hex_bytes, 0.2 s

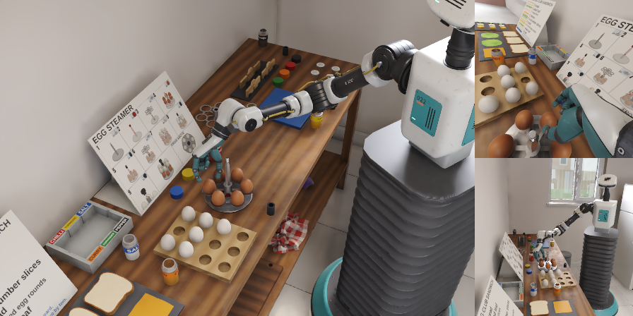R -108 1180 1224, 10 91 -40, -98 1 -21, 28, tips 15 17 124, 15 76 126, 7 43 74, -10 41 66, -22 39 59. Base. Camera 1268, -1 67 74, 100 1 0

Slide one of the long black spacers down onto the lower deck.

8AC7F5675800800800C1D8008008007FC7DE801800800800800800800800800800800800800
